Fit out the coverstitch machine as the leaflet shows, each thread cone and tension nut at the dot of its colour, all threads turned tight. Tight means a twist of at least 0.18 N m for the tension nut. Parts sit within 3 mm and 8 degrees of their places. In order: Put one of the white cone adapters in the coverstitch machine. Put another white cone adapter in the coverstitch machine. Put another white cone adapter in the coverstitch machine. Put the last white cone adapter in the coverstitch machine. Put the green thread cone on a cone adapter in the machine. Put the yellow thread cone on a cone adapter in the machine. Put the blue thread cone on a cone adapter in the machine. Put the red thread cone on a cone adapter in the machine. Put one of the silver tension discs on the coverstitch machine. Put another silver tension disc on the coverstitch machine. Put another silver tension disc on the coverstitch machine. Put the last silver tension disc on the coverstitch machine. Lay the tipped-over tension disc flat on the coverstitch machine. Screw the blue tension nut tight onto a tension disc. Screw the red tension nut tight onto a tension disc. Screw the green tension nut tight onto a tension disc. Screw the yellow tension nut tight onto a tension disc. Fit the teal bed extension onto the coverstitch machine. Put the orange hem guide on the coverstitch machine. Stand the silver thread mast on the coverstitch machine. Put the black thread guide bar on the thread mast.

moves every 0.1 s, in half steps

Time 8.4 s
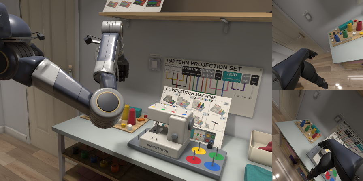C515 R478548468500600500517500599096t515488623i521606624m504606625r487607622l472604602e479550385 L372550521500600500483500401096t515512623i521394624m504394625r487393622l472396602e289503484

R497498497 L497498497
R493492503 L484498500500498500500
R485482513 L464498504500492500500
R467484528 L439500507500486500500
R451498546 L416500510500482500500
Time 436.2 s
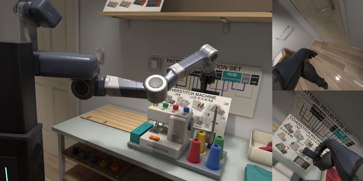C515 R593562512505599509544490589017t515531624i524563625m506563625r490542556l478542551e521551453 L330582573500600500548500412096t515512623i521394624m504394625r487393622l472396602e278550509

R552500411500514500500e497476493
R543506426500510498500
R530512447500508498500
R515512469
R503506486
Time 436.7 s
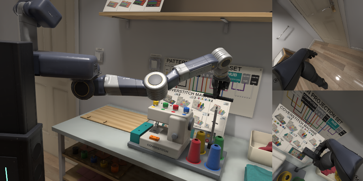C515 R602565497506599509551489586017t515531624i524563625m506563625r490542556l478542551e520547452 L330582573500600500548500412096t515512623i521394624m504394625r487393622l472396602e278550509

R498500498
hold
Rt503518494r500501499
hold
hold
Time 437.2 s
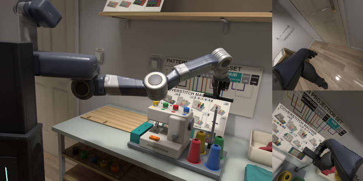C515 R602565497506599509551489586017t516531624i524563625m506563625r490543556l478542551e520547452 L330582573500600500548500412096t515512623i521394624m504394625r487393622l472396602e278550509

R494496499
hold
hold
hold
R498498498
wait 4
Rt501518494m500492497
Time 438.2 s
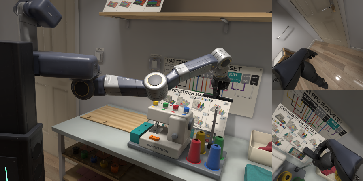C515 R602565497506599509551489586017t516531624i524563625m506563625r490543556l478542551e520548451 L330582573500600500548500412096t515512623i521394624m504394625r487393622l472396602e278550509

R498502498
R498506498498500500500
R497510495
R497510495498500502500
R499508496
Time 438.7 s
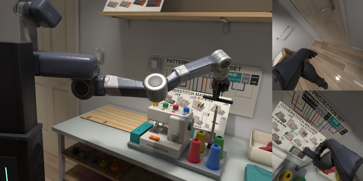C515 R602568497505600507551491586017t516531624i524563625m507563625r490543556l478542551e520549451 L330582573500600500548500412096t515512623i521394624m504394625r487393622l472396602e278550509

R498508498
R498510498498498500500
R498508498
R497508497498500500500
R497508495
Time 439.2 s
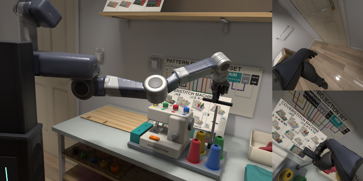C515 R602571497505600506550492586017t516531624i524563625m507563625r490543556l478542551e521550451 L330582573500600500548500412096t515512623i521394624m504394625r487393622l472396602e278550509

R499508496
R498508498498500500500
R498510498
R498510498
R498508498
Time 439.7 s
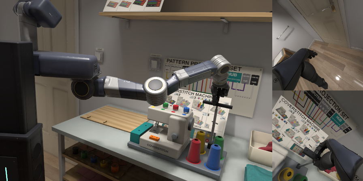C515 R602574496505600505550493586017t516531624i524563625m507563625r490543556l478542551e521552450 L330582573500600500548500412096t515512623i521394624m504394625r487393622l472396602e278550509

R498508498500498500500
R497508497
R497508497500500500500
R498508498
R498510498
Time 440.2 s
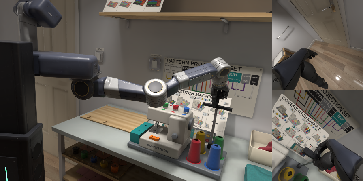C515 R602577496505600504550494586017t516531624i524563625m507563625r490543556l478542551e520554450 L330582573500600500548500412096t515512623i521394624m504394625r487393622l472396602e278550509

R498508500t500512497i499494499m499495498
R497504497t500503500i500499500m500499500
R497502497t500499500i500501500m500501500
Rt500498500i500502500m500502500
Rt500497500i500504500m500503500
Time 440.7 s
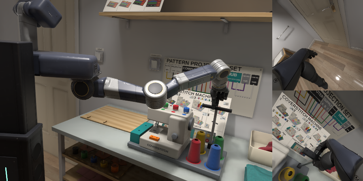C515 R602578496505600504550494586022t515529624i524565625m506565625r490543556l478542551e520555449 L330582573500600500548500412096t515512623i521394624m504394625r487393622l472396602e278550509

Rt500495500i500505500m500506500r500500501l500500501
Rt500495500r500498504l500499504
Ri500503500r500499504l501497504
Rr500498506l500499504
R497492497l500500502
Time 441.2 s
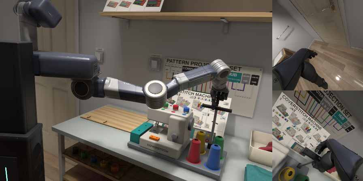C515 R602578496505600504550494587032t515524624i524570625m507570625r490541561l478540555e520555450 L330582573500600500548500412096t515512623i521394624m504394625r487393622l472396602e278550509

R494474499i500501500r500500504l501500502
R484460497t500494500i500506500m500506500r500500502l501500502
R461462491t500486500i500514500m500514500r500500502e488498461
R438472486r500500502l500500502e483524445 Le500500500
R421482487r500500502e487566466
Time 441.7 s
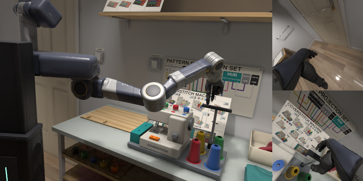C515 R594571495505600504550494587054t515513624i524581625m507582625r490540565l478540558e518556442 L330582573500600500548500412096t515512623i521394624m504394625r487393622l472396602e278550509

R415486485e492590498
R414488481l501500501e491586512
R410488480e489572514
R410488480e489556512
R418490482e491542512
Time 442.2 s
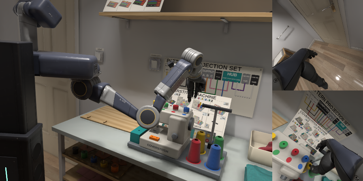C515 R570567491506600505550493586060t515509624i524584625m507584625r490541566l479540559e515578443 L330582573500600500548500412096t515512623i521394624m504394625r487393622l472396602e278550509

R436490486e495528515
R455492490e498514510
R477496495
hold
hold
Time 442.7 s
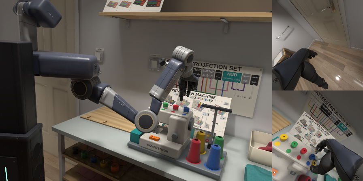C515 R560566488506600505550493586060t515509624i524584625m507584625r490541566l479540559e514582444 L330582573500600500548500412096t515512623i521394624m504394625r487393622l472396602e278550509

hold
hold
hold
hold
hold
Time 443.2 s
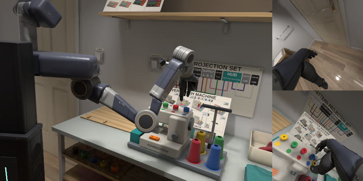C515 R560566489505600504550494586060t515509624i524584625m507584625r490541566l479540559e514582445 L330582573500600500548500412096t515512623i521394624m504394625r487393622l472396602e278550509

hold
hold
hold
hold
hold
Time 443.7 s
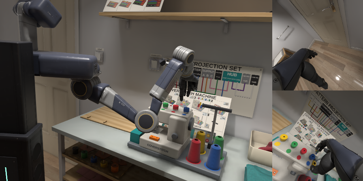C515 R560566489505600504550494586060t515509624i524584625m507584625r490541566l479540559e514582445 L330582573500600500548500412096t515512623i521394624m504394625r487393622l472396602e278550509

done
